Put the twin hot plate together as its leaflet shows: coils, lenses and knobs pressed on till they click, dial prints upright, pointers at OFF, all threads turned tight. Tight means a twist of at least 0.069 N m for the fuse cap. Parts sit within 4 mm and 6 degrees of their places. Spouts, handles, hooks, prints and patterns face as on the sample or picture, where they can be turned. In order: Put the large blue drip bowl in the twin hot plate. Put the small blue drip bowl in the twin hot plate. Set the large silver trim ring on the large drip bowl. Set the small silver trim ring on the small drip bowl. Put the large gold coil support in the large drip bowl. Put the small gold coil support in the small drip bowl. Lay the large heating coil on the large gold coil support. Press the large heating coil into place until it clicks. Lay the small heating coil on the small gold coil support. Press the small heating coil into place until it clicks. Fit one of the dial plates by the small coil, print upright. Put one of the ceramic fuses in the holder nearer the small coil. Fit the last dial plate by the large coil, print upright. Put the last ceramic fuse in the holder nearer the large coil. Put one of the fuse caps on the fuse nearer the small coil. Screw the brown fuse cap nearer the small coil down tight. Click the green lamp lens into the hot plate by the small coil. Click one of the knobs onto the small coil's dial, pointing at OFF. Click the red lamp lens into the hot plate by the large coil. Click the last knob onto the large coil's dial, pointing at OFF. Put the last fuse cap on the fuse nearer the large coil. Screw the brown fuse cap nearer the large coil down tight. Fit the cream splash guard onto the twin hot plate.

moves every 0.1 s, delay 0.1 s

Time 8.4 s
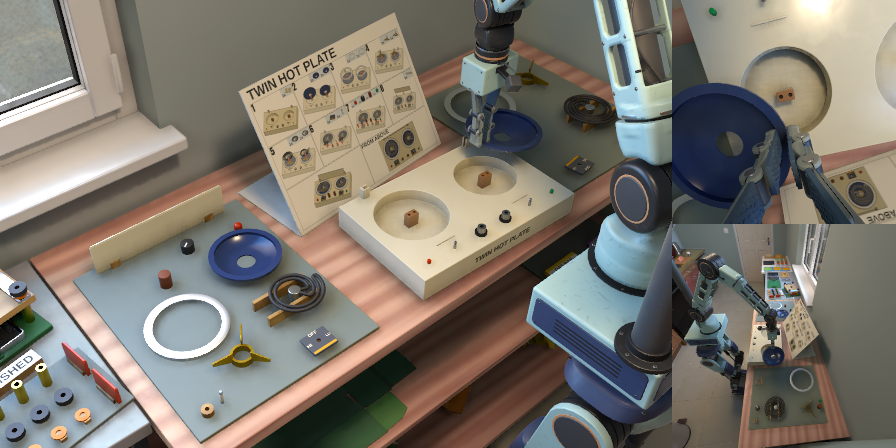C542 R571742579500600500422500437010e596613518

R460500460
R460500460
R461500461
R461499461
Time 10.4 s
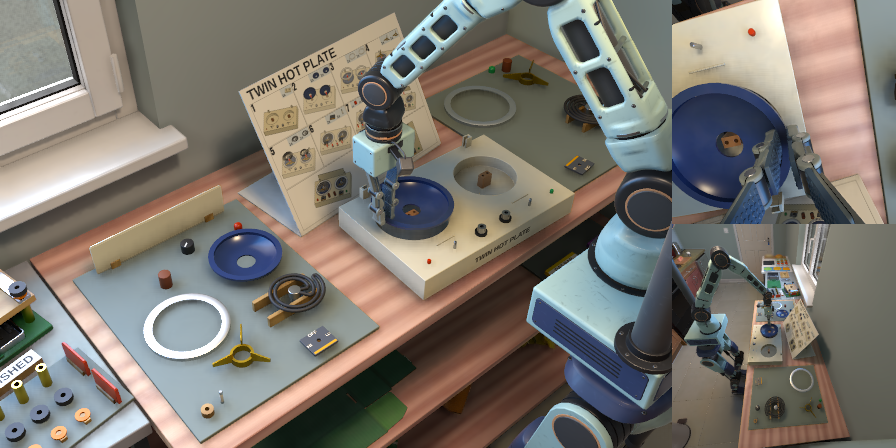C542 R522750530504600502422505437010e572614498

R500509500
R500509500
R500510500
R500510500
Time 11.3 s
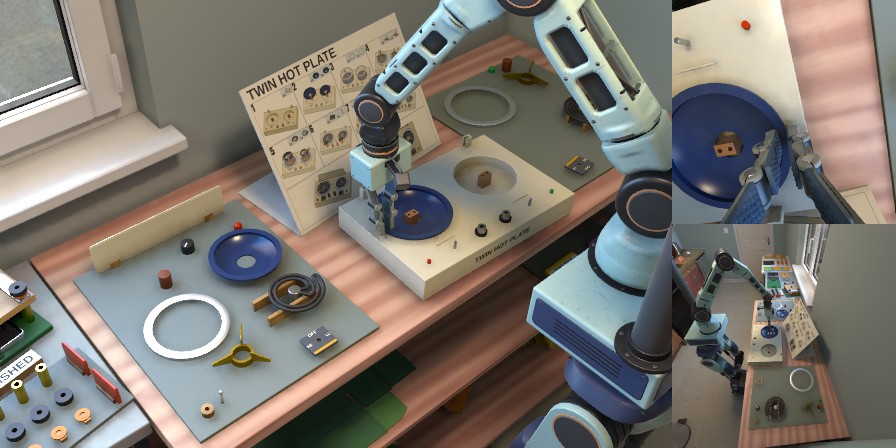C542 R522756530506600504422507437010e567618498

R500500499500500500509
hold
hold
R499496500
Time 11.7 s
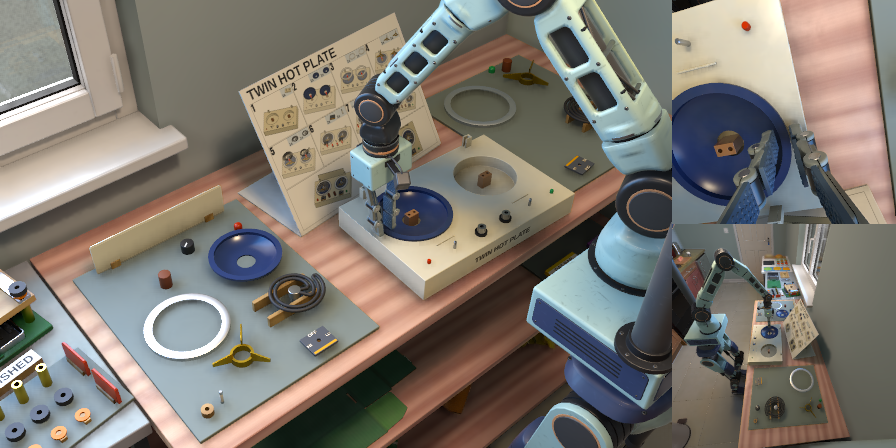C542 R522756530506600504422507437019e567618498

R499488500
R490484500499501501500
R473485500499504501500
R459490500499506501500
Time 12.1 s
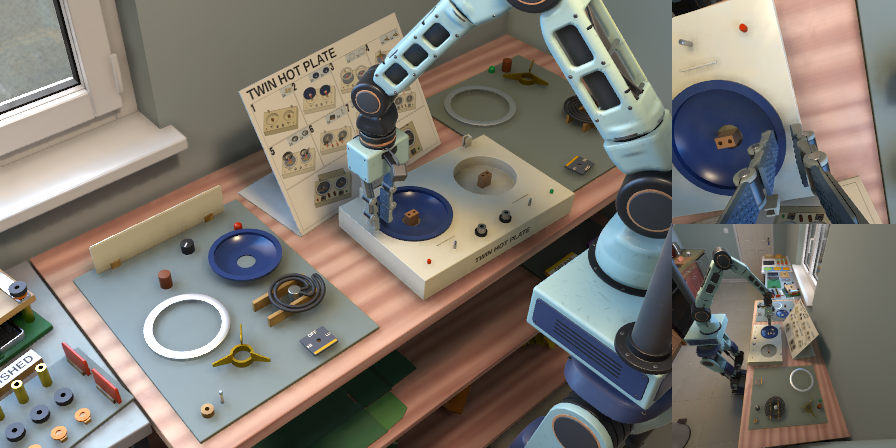C542 R519751530505600503421506438019e568616498

R452494498499507501500
R449496498499508502500
R450497499499507502500
R450497499499507502500
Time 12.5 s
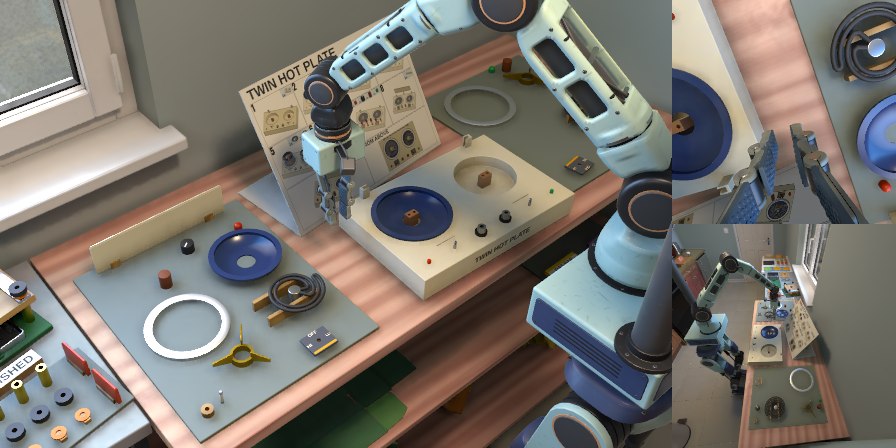C542 R498749529504600501415504447019e560623498

R448496499499508502500
R452499499499507502500
R457504499500506503500
R469510500500505502500
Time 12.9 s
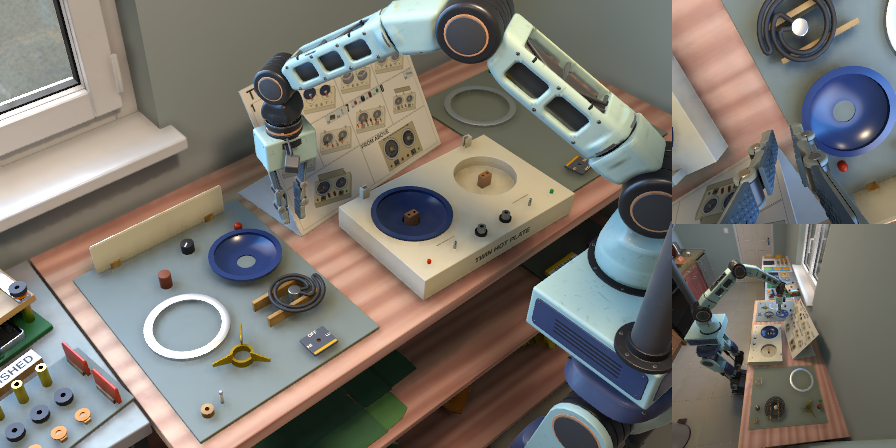C542 R477748529502600499410502456019e549635498

R485514500
R496513500
R500506500
hold
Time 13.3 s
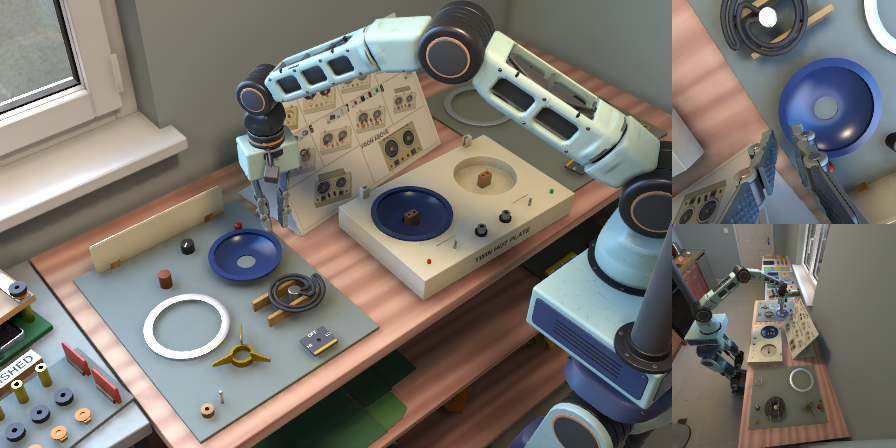C542 R471753529502600499409501459019e544644499

hold
R501508500500500501504
R501516500
R501523500
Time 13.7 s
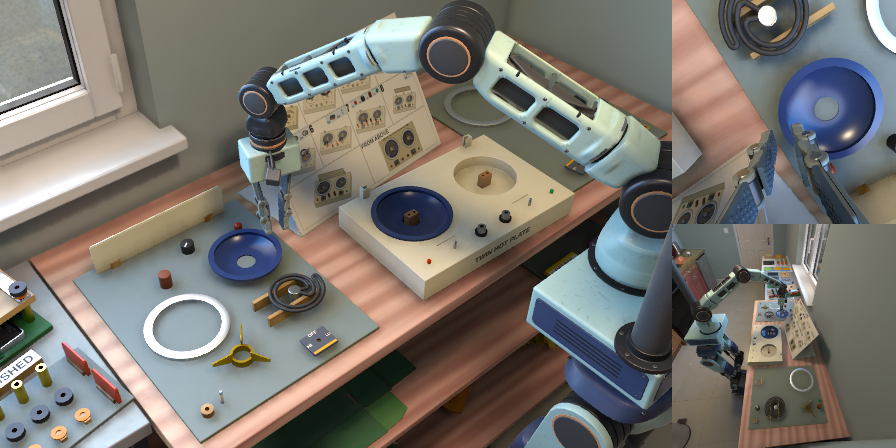C542 R472755529500600500409500459023e544643499

R500525499
R500522499
R500514500
R500506500
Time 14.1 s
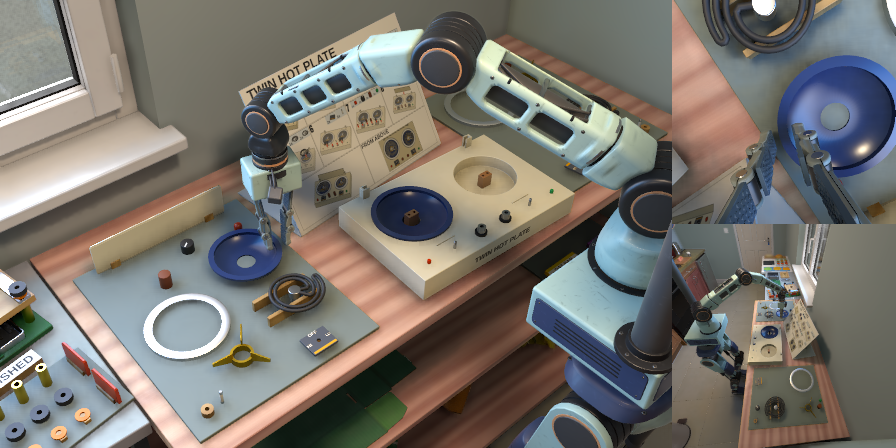C542 R472764528501600499409500459023e541648500

hold
hold
hold
R500500500500500500477
hold
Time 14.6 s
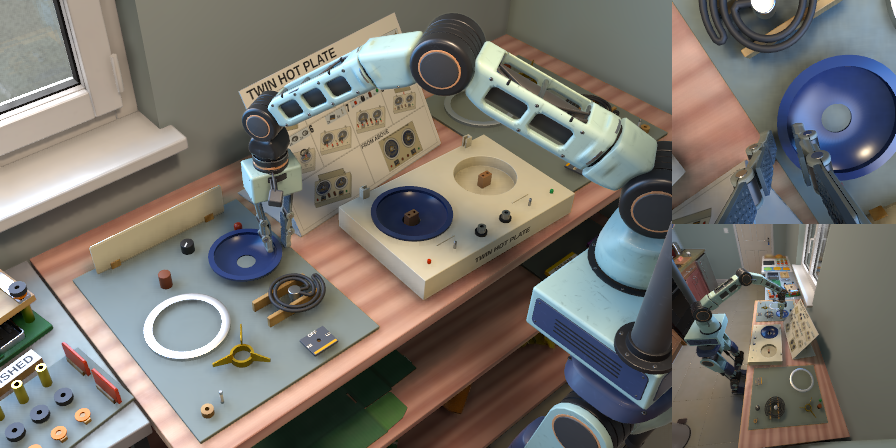C542 R472766528500600500409500459023e541649500

hold
hold
hold
hold
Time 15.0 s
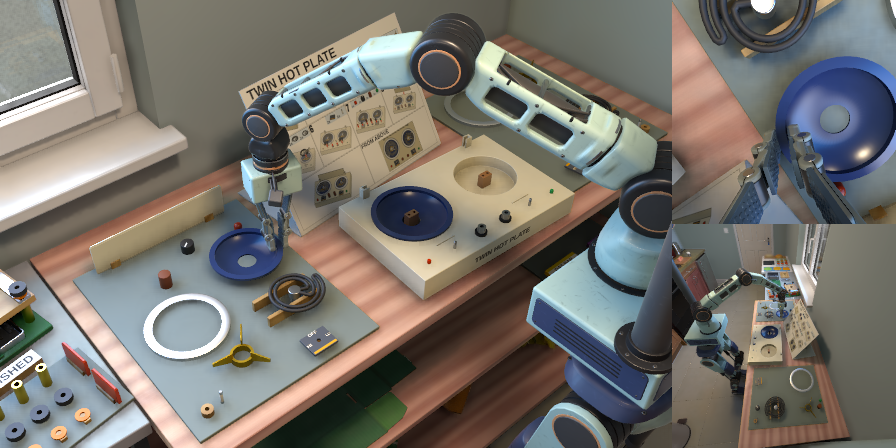C542 R472766528500600500409500459012e541649500

R500496500
R500489500
R504478500500499500500
R511466501
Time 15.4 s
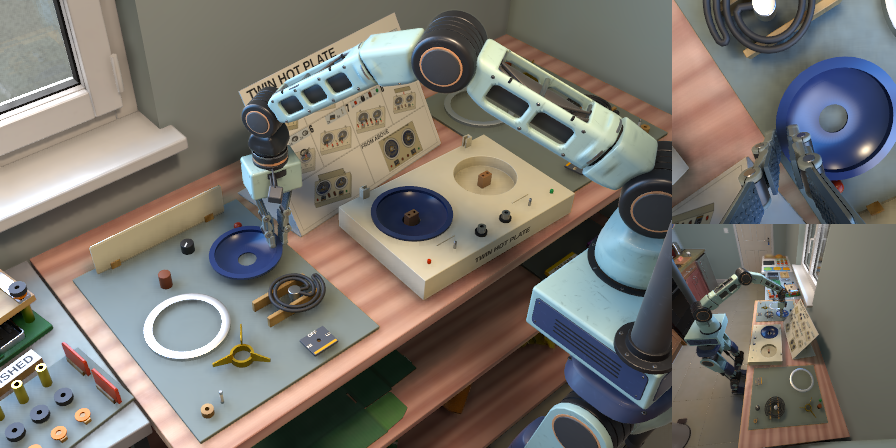C542 R472762528500600500409500459011e542648500

R523461504500499500500
R535465508500498500500
R543474514500497500500
R547482518499497499500
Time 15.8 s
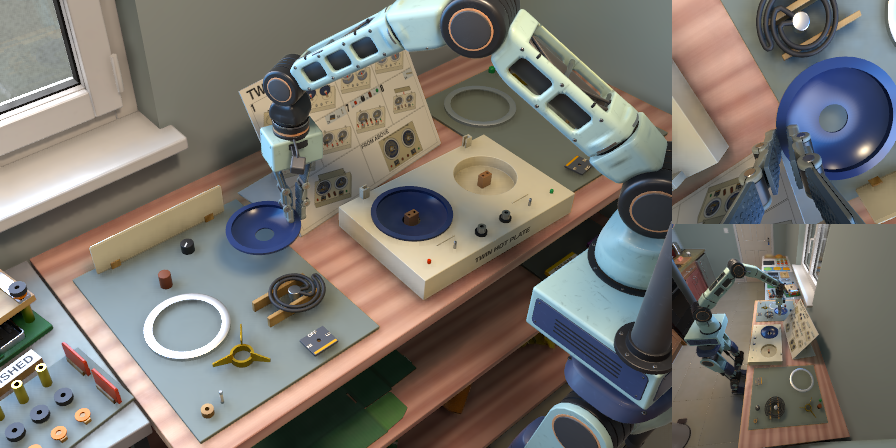C542 R483747531499600500410499457011e551633499

R549488521499497499500
R550493523500497499500
R550497524500497499500
R549499525500497499500
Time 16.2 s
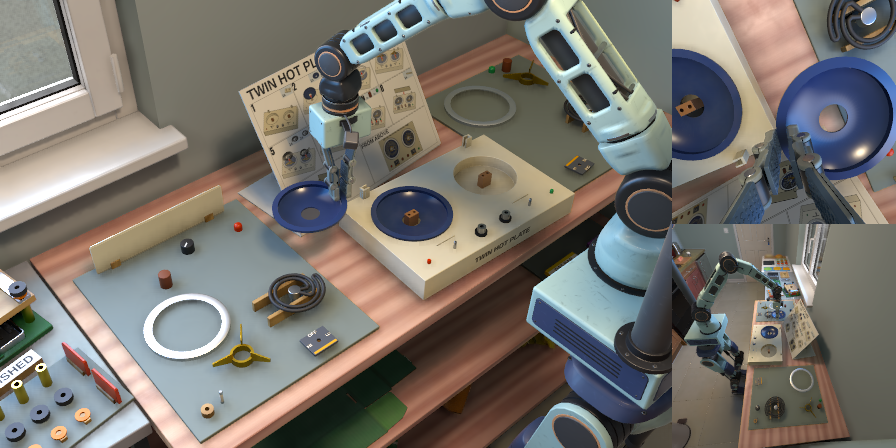C542 R504743540499600500412499453011e564621502

R549500526500497499500
R550500525500497499500
R549500524500497500500
R549500525500497500500
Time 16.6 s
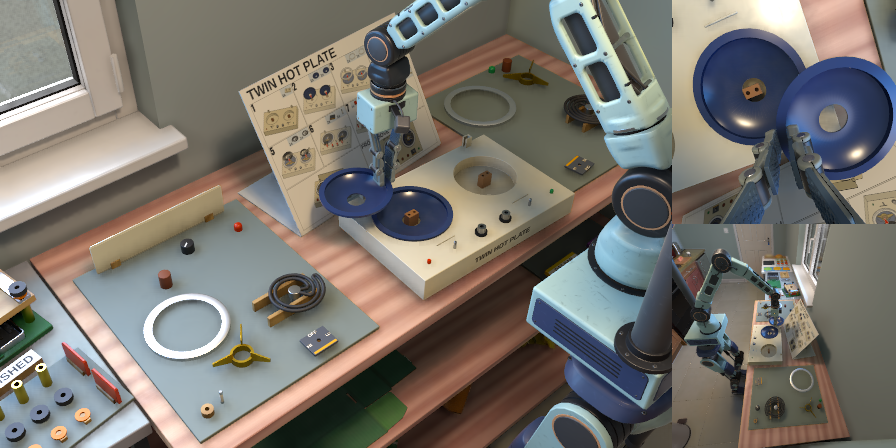C542 R526743551500600499414499449011e575616506

R549500525500497499500
R550500525500497499500
R549500525500497500500
R549499525500497500500
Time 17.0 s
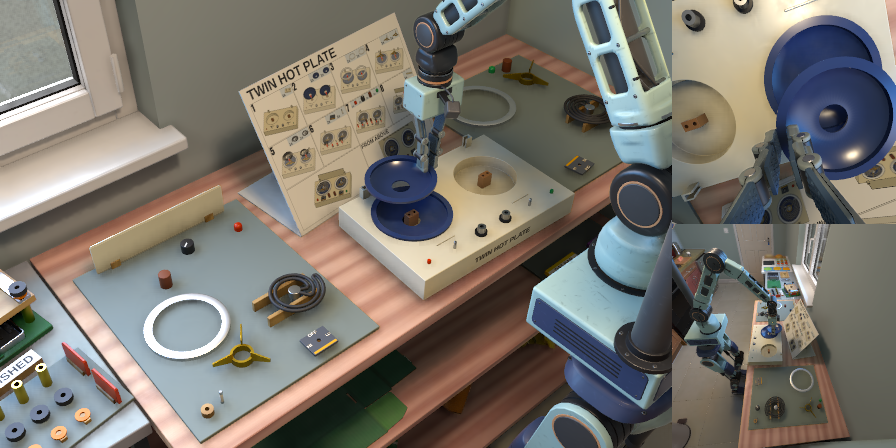C542 R547743561500600499417499445011e585612510

R549499525500496499500
R549500524501496499500
R550501525501497500500
R549500525500497500500
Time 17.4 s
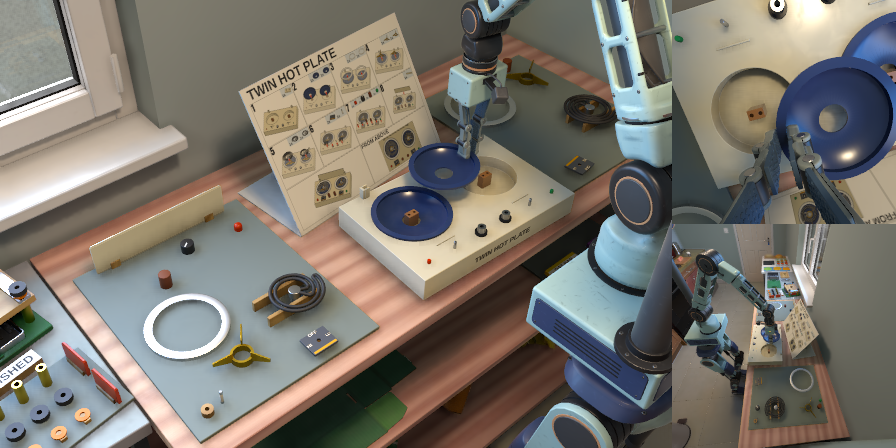C542 R569742572500600499420499440011e595611514

R546502524
R540507521500498499500
R528512514
R513515506501499500500
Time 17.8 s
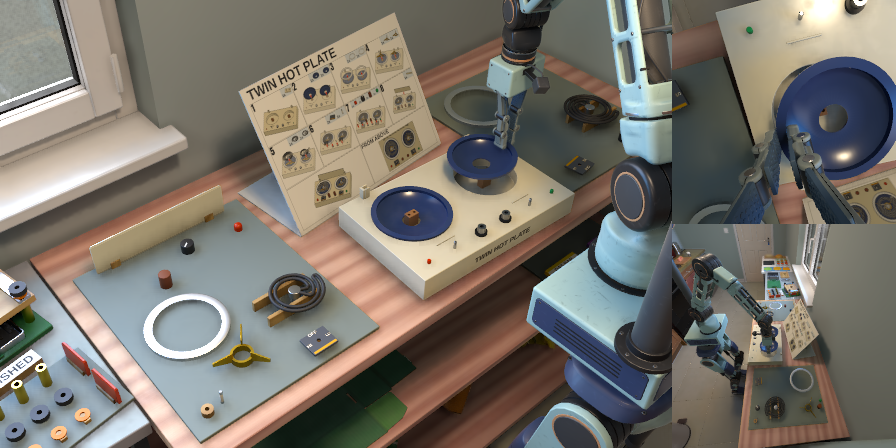C542 R587745581500600499422499437011e603613519

R503513501
hold
R499501500
hold
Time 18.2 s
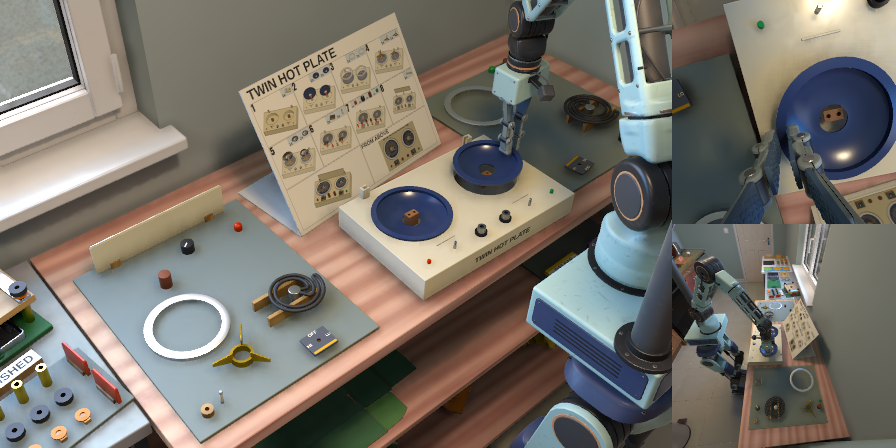C542 R589749582500600500422500437011e604615522

hold
R500502500498500502500
R500505499496500504500
R500507500496500504500
R500507500
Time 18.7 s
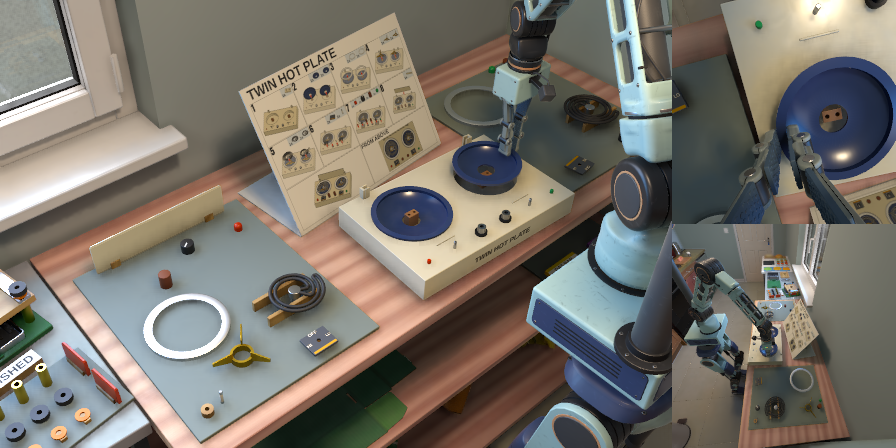C542 R589750582497600497423496437011e605616524

R500509499499500501500
R500510499
R500510500
R500510500
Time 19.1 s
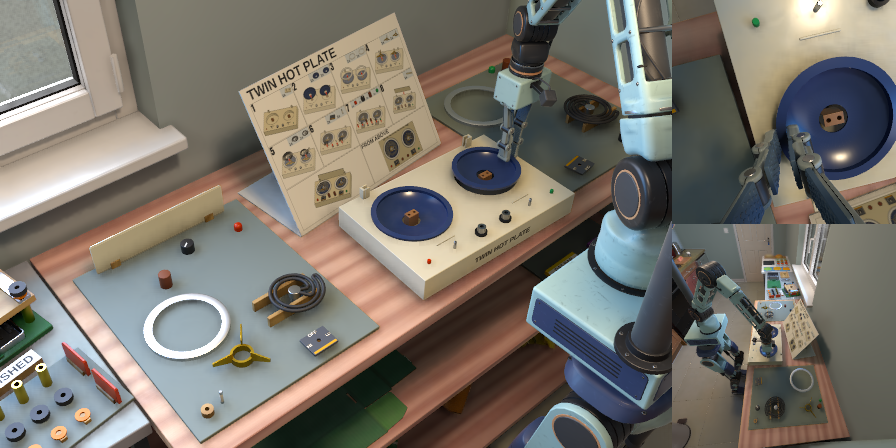C542 R589754582495600495423493437011e606618527

R500506500
hold
hold
R500500500500500500510
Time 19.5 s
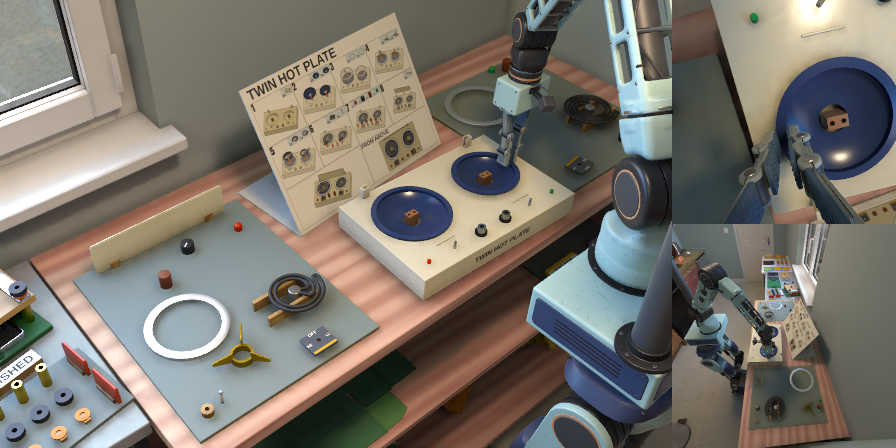C542 R589756582495600495423493437011e606620529

R500500500500500500509
hold
hold
R500496501
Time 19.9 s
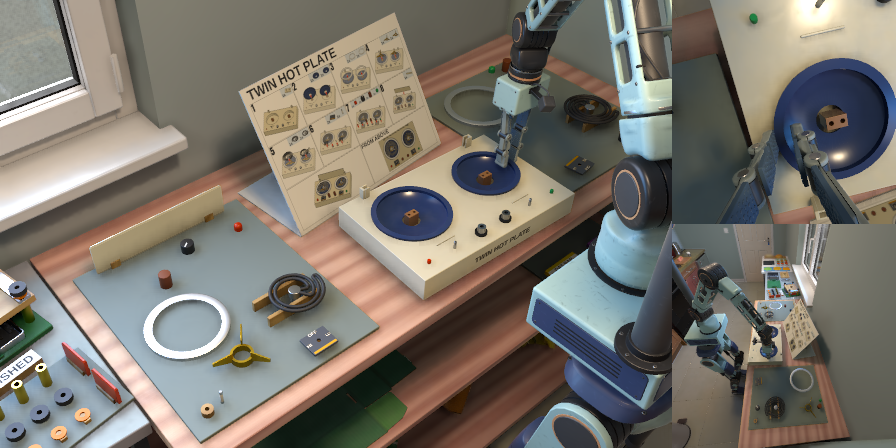C542 R589756582495600495423493437019e606620529

R500487502
R498483512500497500500
R495488529501492499500
R491495544501487499500
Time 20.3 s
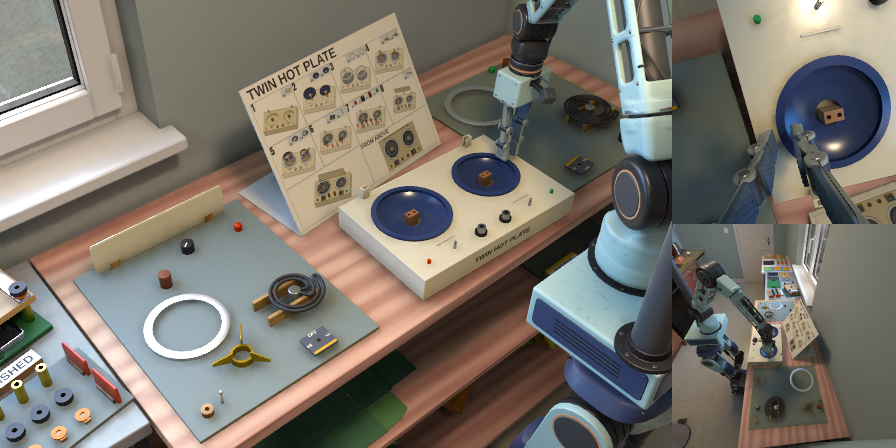C542 R589752584495600495424493436020e606618527

R489498551501486499500
R490500552502486499500
R489500551502485499500
R489500552502485499500
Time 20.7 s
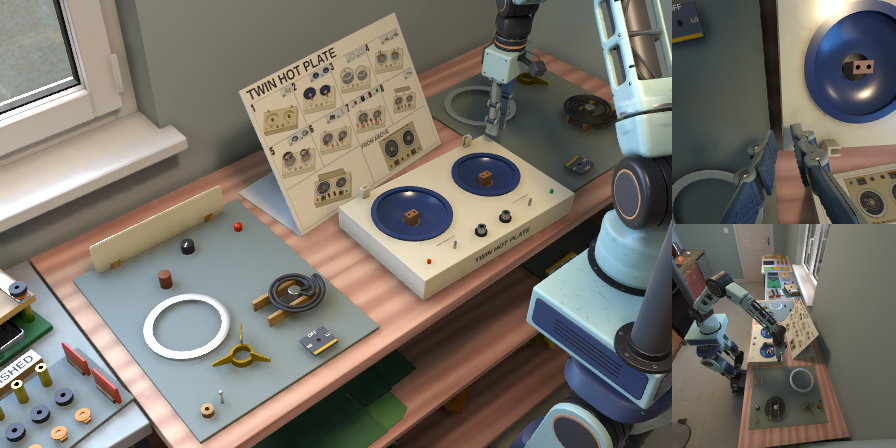C542 R585750604497600495438495422020e604629537

R489501552503485499500
R490503550503486499500
R490506546503487500500
R493511534502491500500
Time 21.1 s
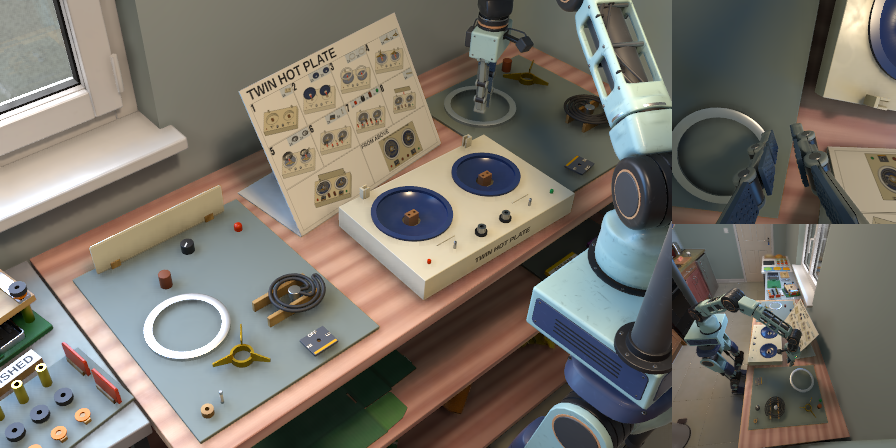C542 R580751626500600497457497410020e602647549

R497516517502496500500
R499513505
R500506501
hold
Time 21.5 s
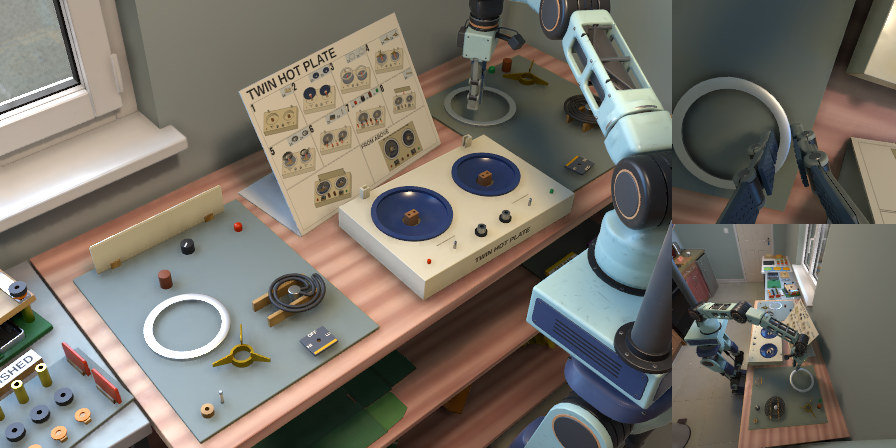C542 R579757635500600498464498407020e600661554

hold
hold
R500507500500500500508
R500516500
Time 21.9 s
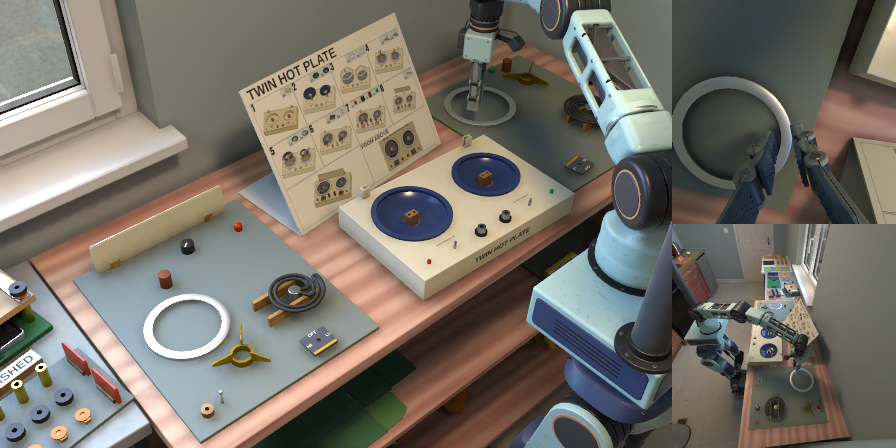C542 R579757635500600499464499407020e600660554

R499524499
R499525500
R500520499
R500513500501500500500
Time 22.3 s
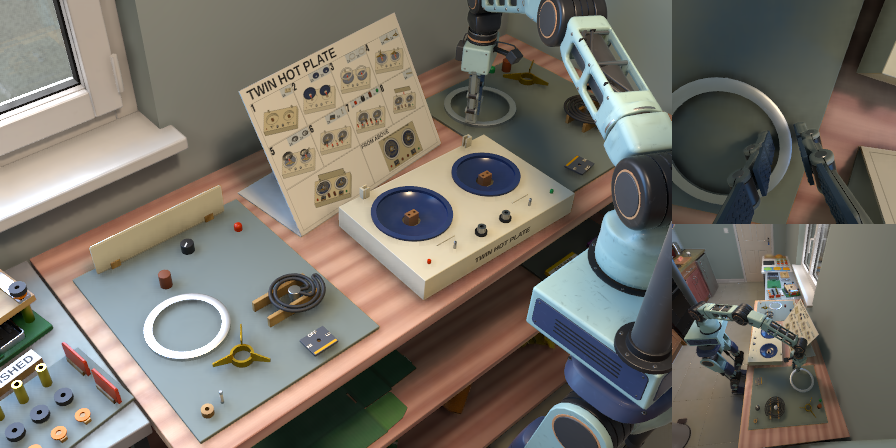C542 R578766634500600499464499407028e600665556

R500506500
R500502500
hold
hold
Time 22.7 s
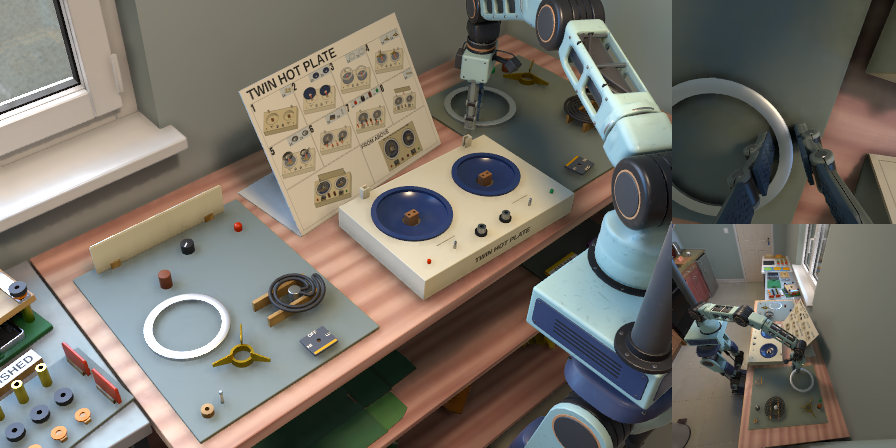C542 R578770634500600499464500407028e600666556

R500500500500500500472
hold
hold
hold
hold
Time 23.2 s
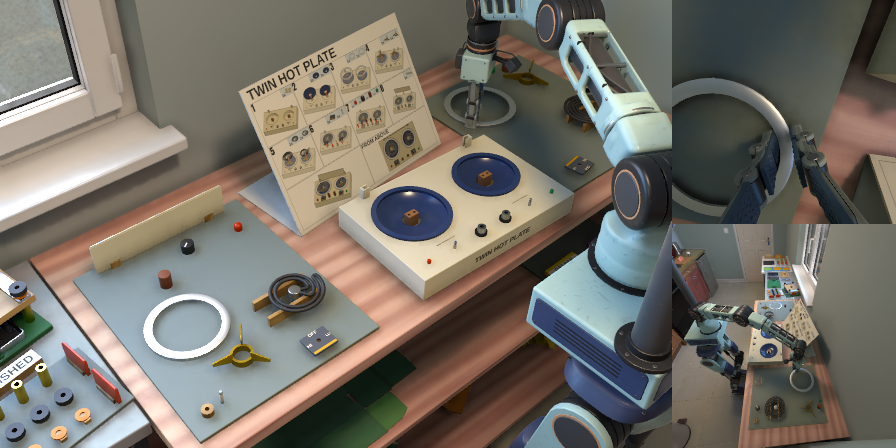C542 R578769634500600499464500407017e600666556

hold
R500498500
R500492500
R501483499
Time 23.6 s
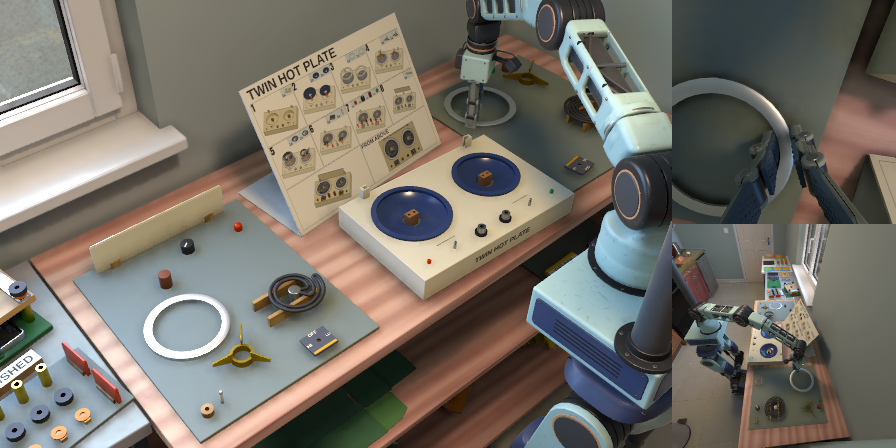C542 R578769634500600499464500407016e600666556

R503470494500501500500
R505459487500502500500
R500460473500504500500
R493467460499506500500
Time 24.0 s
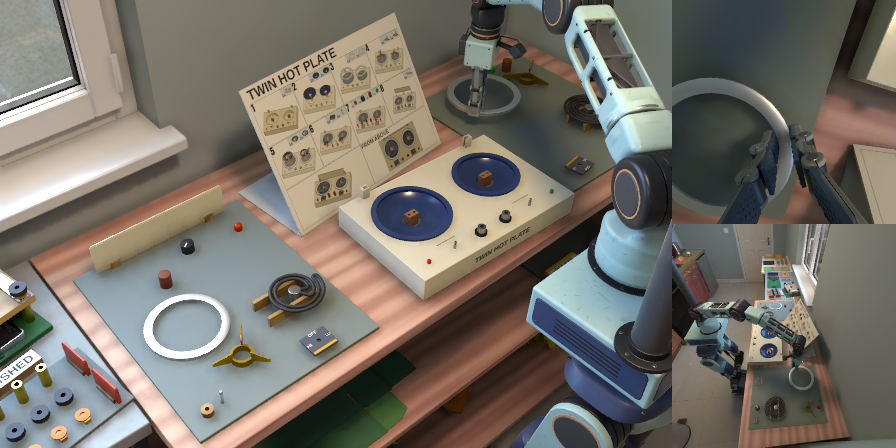C542 R580757632500600500463500407016e601655552

R483477452499507500500
R477485450499507500500
R473493450499507500500
R471497451499507500500
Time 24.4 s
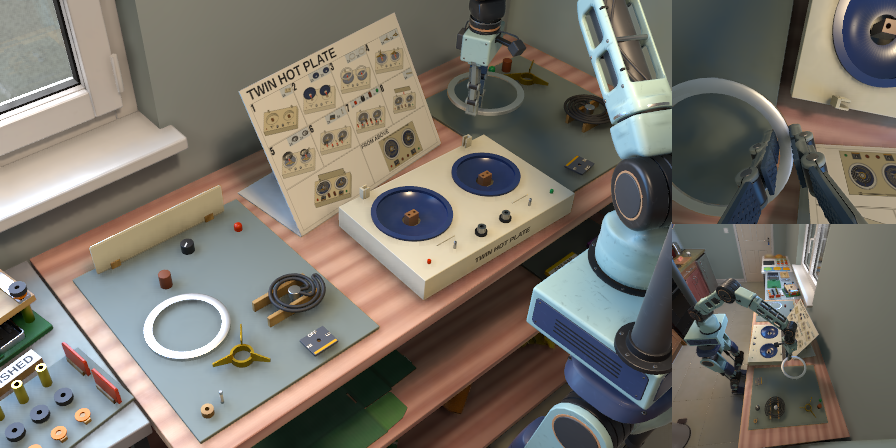C542 R573747613500600500454500411016e599633540

R470499450499507500500
R470499452499506499500
R470500452499506500500
R470500451499507500500
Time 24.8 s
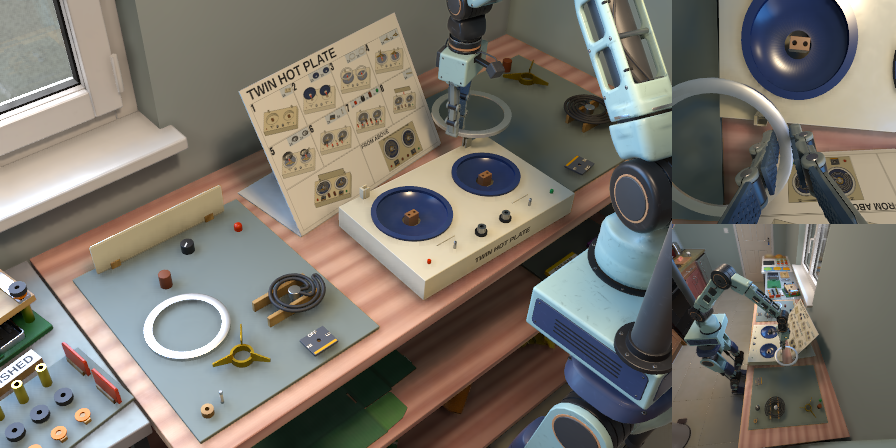C542 R561746592500600500445500416016e593623528

R470500451500507500500
R470499452500507500500
R469500451499507500500
R470500452499506500500
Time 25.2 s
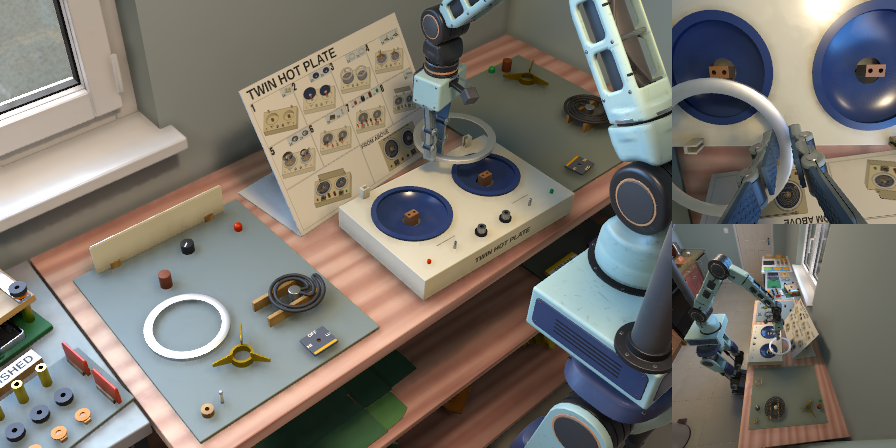C542 R547745571500600500436500423016e586616517

R470500451499506500500
R471499451499507500500
R470500452500507500500
R470501452500507500500
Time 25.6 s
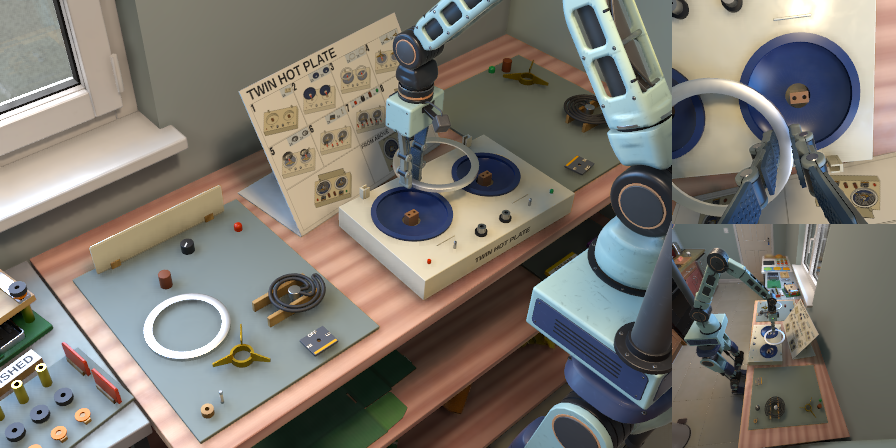C542 R536745552501600500430500428016e580613507

R472505456500506500500
R477508463499505501500
R487513478
R496516493
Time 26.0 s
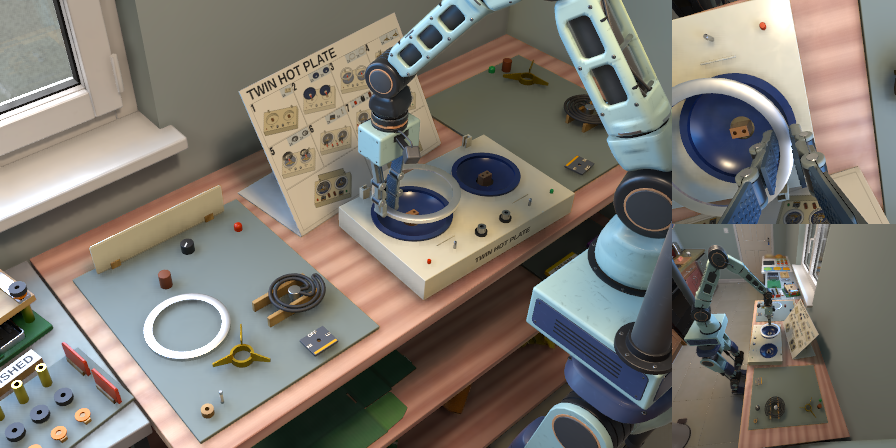C542 R523747531501600500423501436016e574613498

R500511500
R500503501500500500500
hold
hold
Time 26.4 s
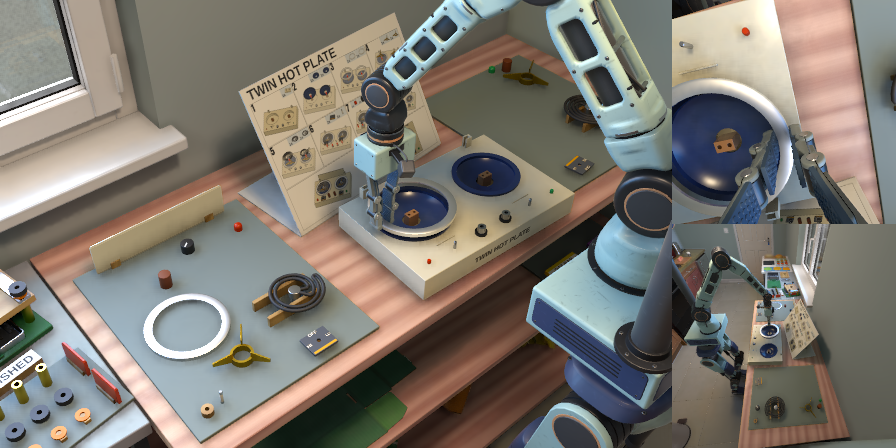C542 R522752529500600499422500437016e571615499

R500505500
R500509500
R500510500
R500507501
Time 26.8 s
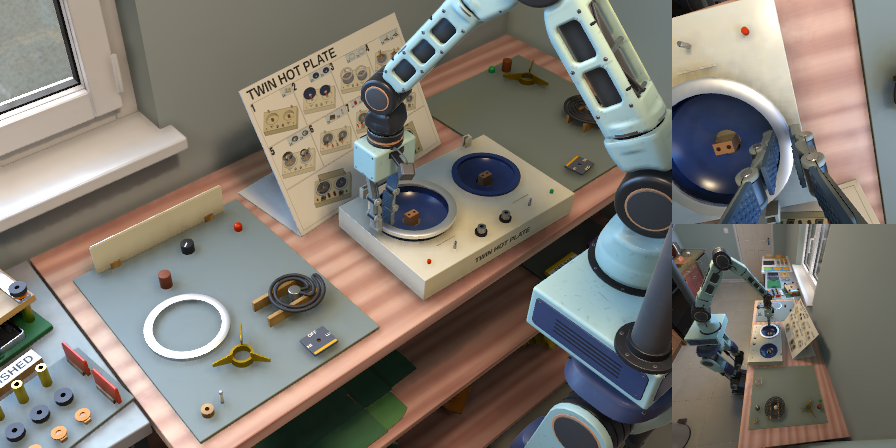C542 R522754529501600499422500437016e570616500

R500504500
hold
R500501500
hold
R500501500500500500512
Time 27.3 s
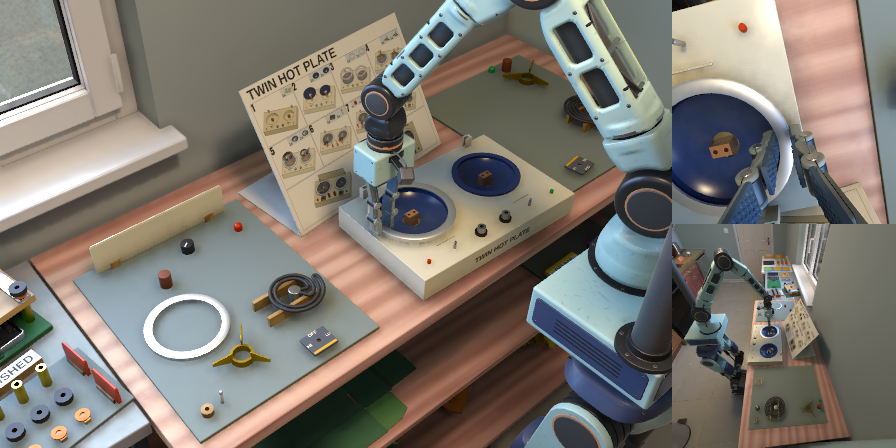C542 R522755529500600500422500437016e569617500

hold
hold
hold
R500498500
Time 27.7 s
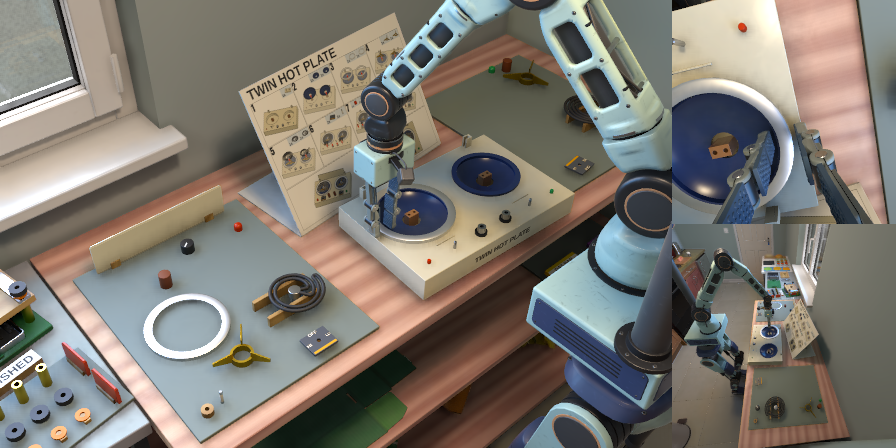C542 R522756529500600500422500437028e569617500

R499490499
R495483497
R480485488500502500500
R463491479500504500500
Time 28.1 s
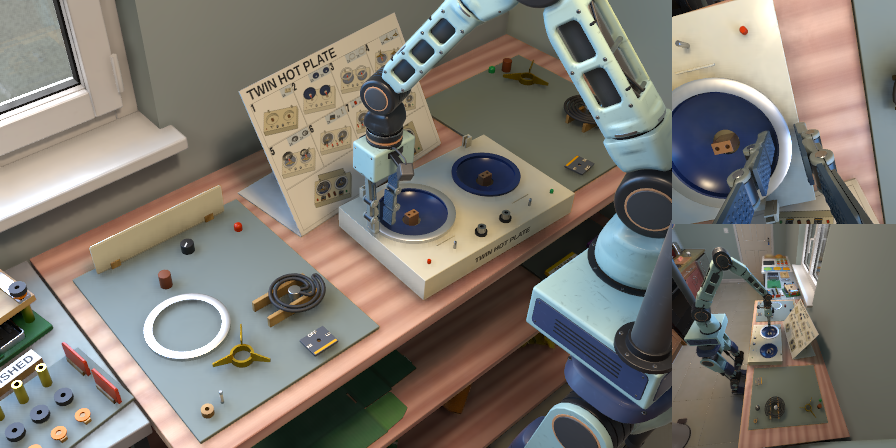C542 R521752529500600500422500437028e571615499

R454498473500505499500
R451500472500505500500
R452501472500505500500
R453500472500505501500
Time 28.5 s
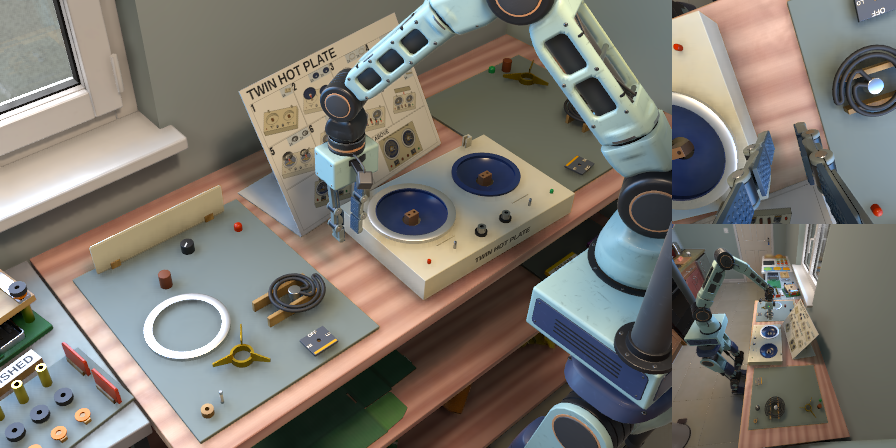C542 R503750518501600500418501442028e562620493

R451500471500505501500
R451501472500505501500
R452501473500505501500
R452501473500505501500
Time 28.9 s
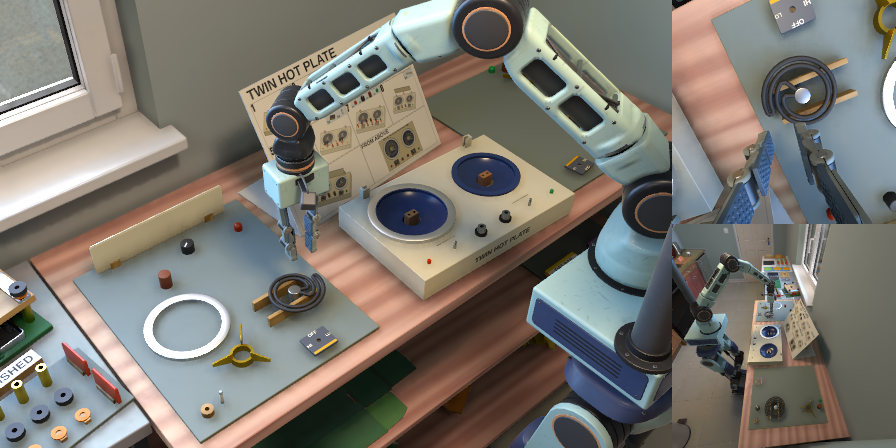C542 R482750506501600500414501449028e551629487

R453501472500505501500
R452502472500505501500
R454504474500505501500
R460508477500504501500
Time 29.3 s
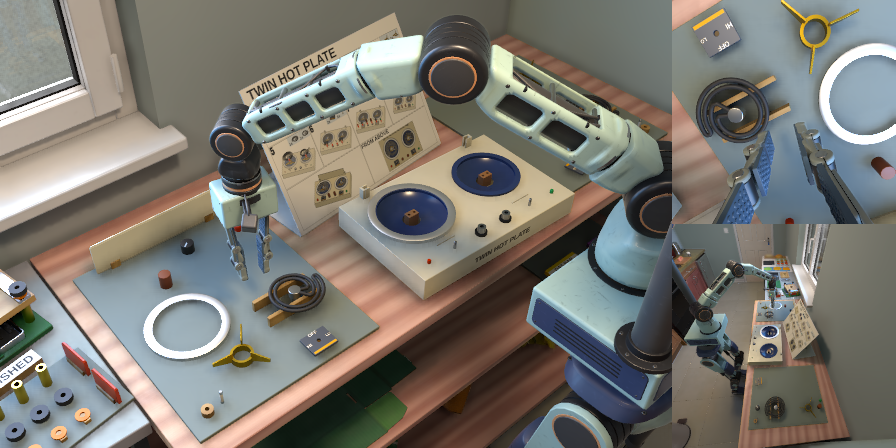C542 R461751494501600500411501455028e539643481

R475513486500503501500
R490517495
R498511500
R499503501
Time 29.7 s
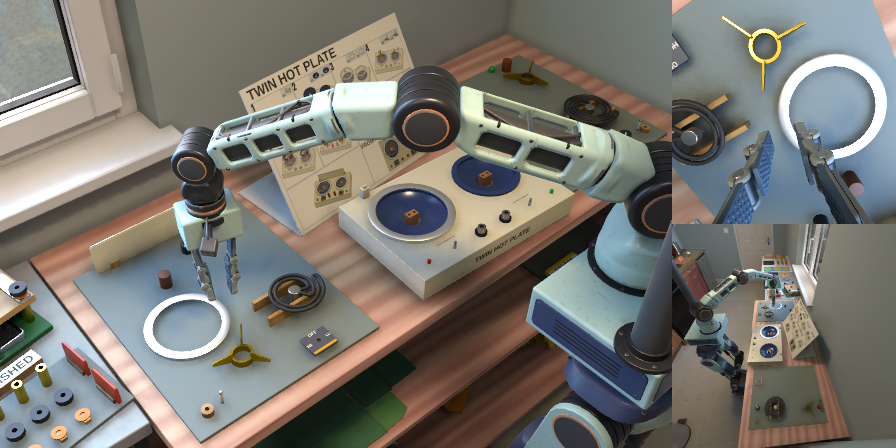C542 R450756488502600500409502460028e532658478

hold
hold
R500508500
R501517500
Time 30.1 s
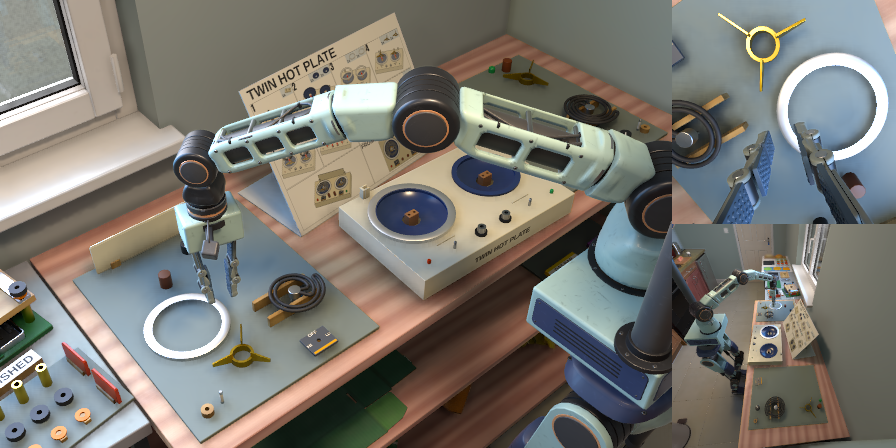C542 R450757488501600500409501459028e532658478

R501524500
R500524500
R500520500
R499513500
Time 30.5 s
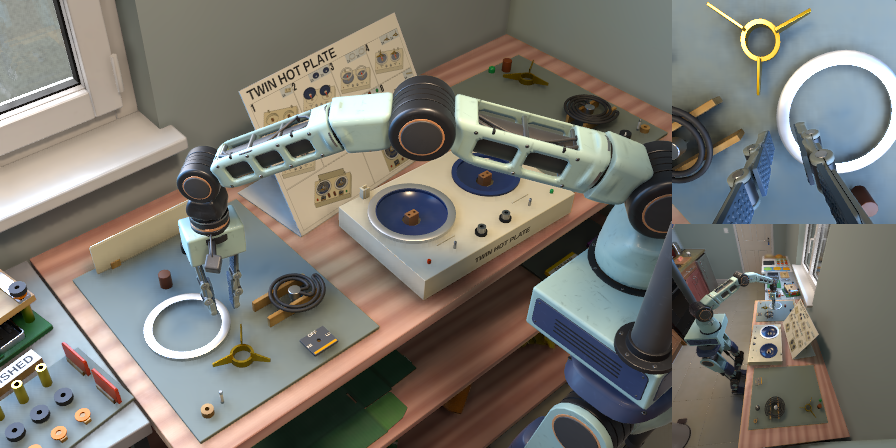C542 R450766488501600500409501459028e531662479

R500507500
hold
hold
R500500500500499500472
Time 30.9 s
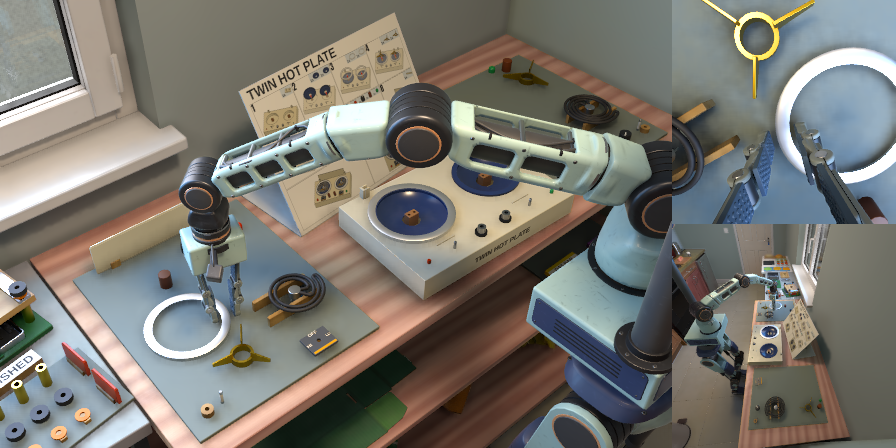C542 R450769488501600500409501459028e530664479

hold
hold
hold
hold
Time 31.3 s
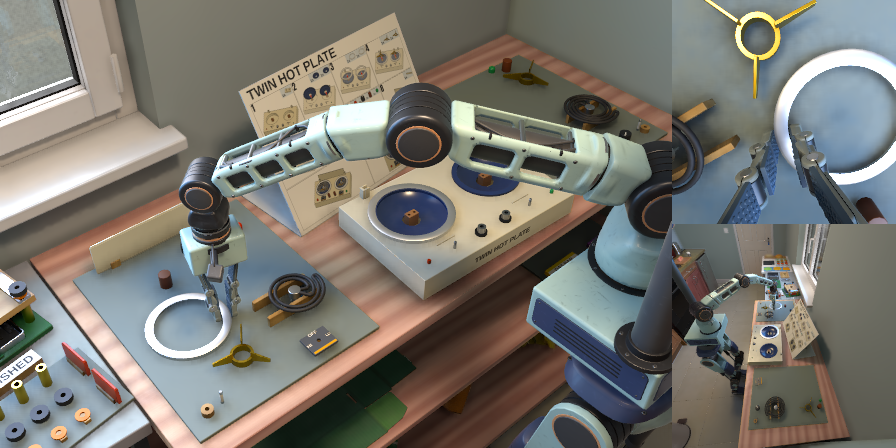C542 R450770488501600500409501459016e530664479

hold
R500498500
R500492500
R502485501
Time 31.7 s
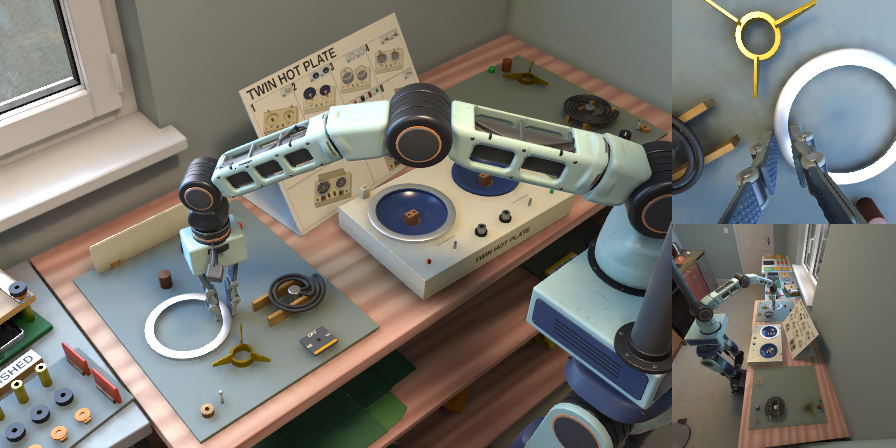C542 R450769488501600500409501459015e530664479

R511479508
R523476516500499500500
R534478524499498500500
R541483528499498500500
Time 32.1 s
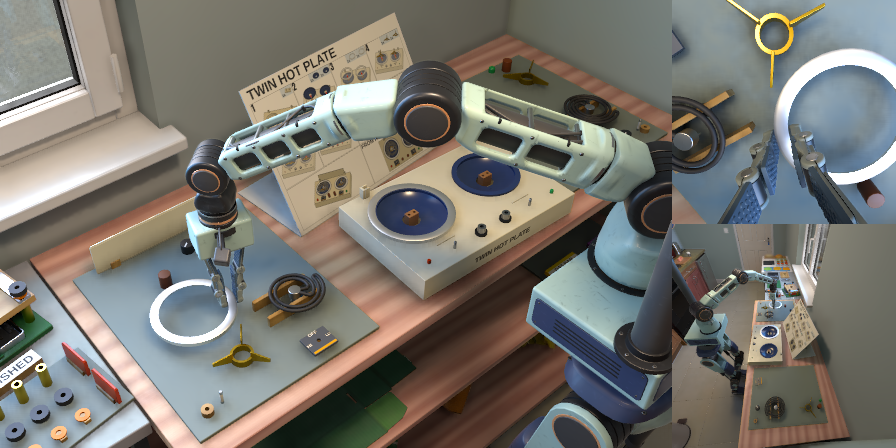C542 R455761491500600500409500458015e534653480

R544485530500498499500
R545485530500498499500
R544486530500498499500
R544486530500497499500
